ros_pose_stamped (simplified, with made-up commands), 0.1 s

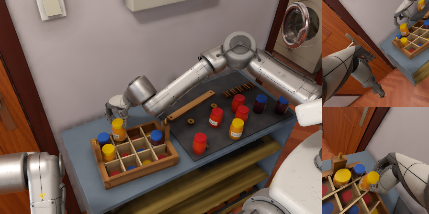R 703 170 154, 0 0 -100, 97 25 0, 39, tips 14 22 134, 26 78 135, 6 77 136, -11 46 60. L 548 517 265, 0 0 -100, -94 34 0, 104, tips 9 10 133, 25 -112 135, 7 -113 135, -11 -113 131. Base. Camera 18 555 944, 55 -49 -68, -65 -76 2
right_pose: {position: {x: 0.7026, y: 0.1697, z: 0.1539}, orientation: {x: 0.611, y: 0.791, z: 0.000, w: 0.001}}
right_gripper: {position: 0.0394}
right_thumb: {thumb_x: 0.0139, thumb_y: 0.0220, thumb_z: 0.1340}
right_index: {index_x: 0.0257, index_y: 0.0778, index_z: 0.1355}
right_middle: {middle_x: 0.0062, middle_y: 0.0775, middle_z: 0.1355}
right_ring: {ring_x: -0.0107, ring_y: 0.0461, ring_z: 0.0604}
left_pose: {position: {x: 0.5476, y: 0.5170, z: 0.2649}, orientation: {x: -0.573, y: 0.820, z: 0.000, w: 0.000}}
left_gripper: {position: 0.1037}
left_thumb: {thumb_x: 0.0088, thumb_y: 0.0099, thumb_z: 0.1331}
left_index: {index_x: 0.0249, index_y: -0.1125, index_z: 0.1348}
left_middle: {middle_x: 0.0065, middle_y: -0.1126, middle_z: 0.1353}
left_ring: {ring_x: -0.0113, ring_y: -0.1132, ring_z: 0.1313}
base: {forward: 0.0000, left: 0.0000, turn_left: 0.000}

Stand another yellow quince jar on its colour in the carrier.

right_pose: {position: {x: 0.7026, y: 0.1703, z: 0.1527}, orientation: {x: 0.611, y: 0.791, z: 0.000, w: 0.001}}
right_gripper: {position: 0.0246}
right_thumb: {thumb_x: 0.0149, thumb_y: 0.0500, thumb_z: 0.1260}
right_index: {index_x: 0.0237, index_y: 0.0638, index_z: 0.1315}
right_middle: {middle_x: 0.0062, middle_y: 0.0645, middle_z: 0.1305}
right_ring: {ring_x: -0.0107, ring_y: 0.0457, ring_z: 0.0604}
left_pose: {position: {x: 0.5477, y: 0.5169, z: 0.2649}, orientation: {x: -0.573, y: 0.820, z: 0.000, w: 0.001}}
